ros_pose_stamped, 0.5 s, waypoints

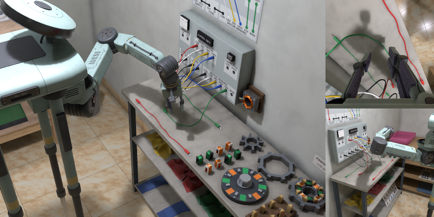R 625 -113 116, 23 3 -97, -83 53 -18, 40. Base. Camera -186 -1264 1223, 42 66 -62, 85 -53 1
pose: {position: {x: 0.6251, y: -0.1134, z: 0.1156}, orientation: {x: -0.481, y: 0.869, z: -0.043, w: 0.107}}
gripper: {position: 0.0395}
base: {forward: 0.0000, left: 0.0000, turn_left: 0.000}

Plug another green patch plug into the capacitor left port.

pose: {position: {x: 0.6377, y: -0.0047, z: 0.0499}, orientation: {x: -0.670, y: 0.739, z: -0.053, w: 0.046}}
